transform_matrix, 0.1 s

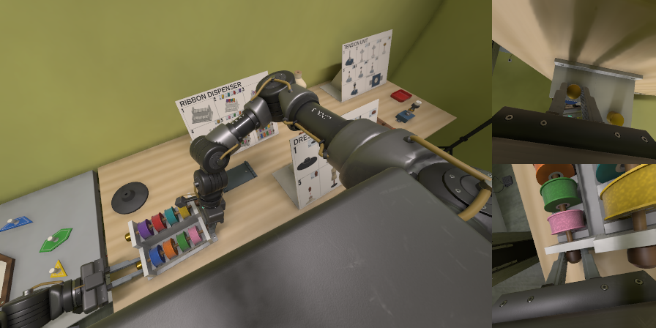R 312 9 57, -26 27 -93, 96 6 -26, 26. L 295 251 54, 8 -87 -49, 100 7 4, 25. Base. Camera 114 -31 668, 51 -25 -83, -44 -90 0
right matrix: 0.016 0.965 -0.262 0.312 0.961 0.057 0.269 0.009 0.275 -0.256 -0.927 0.057; gripper: 0.026
left matrix: -0.003 0.997 0.078 0.295 0.496 0.070 -0.866 0.251 -0.868 0.036 -0.495 0.054; gripper: 0.025
base: 0.000 0.000 0.000

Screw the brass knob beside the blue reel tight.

right matrix: 0.022 0.965 -0.260 0.312 0.961 0.051 0.271 0.010 0.275 -0.256 -0.927 0.057; gripper: 0.012
left matrix: 0.441 0.835 0.331 0.294 0.525 0.059 -0.849 0.250 -0.728 0.548 -0.412 0.054; gripper: 0.012
